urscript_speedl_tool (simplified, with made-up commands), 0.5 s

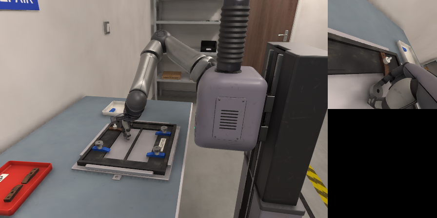R -149 443 767, 0 100 0, -49 0 87, 15, tips 13 20 104, 13 56 105, 6 38 53, -9 36 47. Base. Camera 458, 0 40 92, 100 0 0

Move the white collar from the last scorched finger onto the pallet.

speedl(in_tool([0.005, 0.014, -0.067, 0.00, 0.00, 0.08]), a=5)
rq_move(190)
set_thumb([0.000, -0.003, 0.000])
set_index([0.000, 0.007, 0.000])
set_middle([-0.001, -0.001, 0.014])
set_ring([0.000, -0.002, 0.012])
set_base([0.000, 0.000, 0.000])
